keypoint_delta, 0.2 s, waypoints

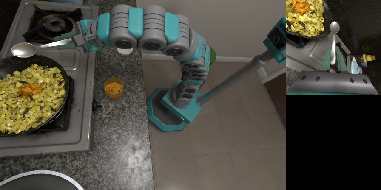R -210 375 335, -86 49 14, -29 -70 65, 14. Camera 1432, 14 90 41, 99 -15 0

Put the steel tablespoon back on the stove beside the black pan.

R496501516498496502507520489
